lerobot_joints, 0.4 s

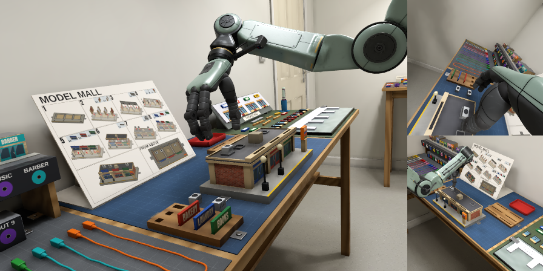R joints 14 31 80 39 -102 -57, 655 -1 149, -13 10 -99, 54 84 1, 86, tips 19 2 149, 30 107 150, 8 107 150, -13 49 80. Torso joints 756. Base. Camera 523 670 281, 24 -95 -21, -97 -23 -10
{"j1.pos": 13.9, "j2.pos": 30.5, "j3.pos": 79.8, "j4.pos": 39.3, "j5.pos": -101.8, "j6.pos": -56.7, "grip.pos": 74, "thumb_x.pos": 19.2, "thumb_y.pos": 2.2, "thumb_z.pos": 148.7, "index_x.pos": 30.4, "index_y.pos": 106.7, "index_z.pos": 150.1, "middle_x.pos": 7.9, "middle_y.pos": 107.2, "middle_z.pos": 149.9, "ring_x.pos": -13.3, "ring_y.pos": 48.6, "ring_z.pos": 79.8, "t1.pos": 756.0, "forward.pos": 0.0, "left.pos": 0.0, "turn_left.pos": 0.0}

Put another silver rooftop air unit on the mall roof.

{"j1.pos": 11.9, "j2.pos": 26.2, "j3.pos": 86.5, "j4.pos": 35.3, "j5.pos": -94.7, "j6.pos": -46.2, "grip.pos": 46, "thumb_x.pos": 19.2, "thumb_y.pos": 19.4, "thumb_z.pos": 148.8, "index_x.pos": 30.4, "index_y.pos": 88.4, "index_z.pos": 150.2, "middle_x.pos": 7.8, "middle_y.pos": 89.3, "middle_z.pos": 149.9, "ring_x.pos": -13.3, "ring_y.pos": 48.6, "ring_z.pos": 79.9, "t1.pos": 756.0, "forward.pos": 0.0, "left.pos": 0.0, "turn_left.pos": 0.0}
